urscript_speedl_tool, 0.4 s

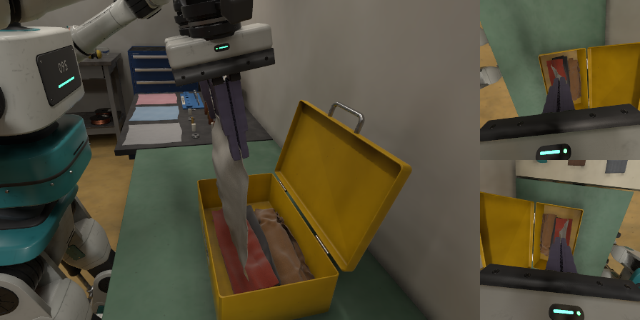R 3 183 386, 19 98 5, -95 20 -23, 2. L -52 195 606, 20 98 4, 95 -20 22, 3. Base. Camera 511, 1 46 89, 100 -3 0

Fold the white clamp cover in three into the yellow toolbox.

speedl(in_tool([0.001, 0.018, 0.045, -0.04, 0.00, 0.00]), a=5) # right
rq_move(255) # right
speedl(in_tool([0.000, -0.018, 0.047, 0.07, 0.00, 0.01]), a=5) # left
rq_move(253) # left
set_base([0.000, 0.000, 0.000])
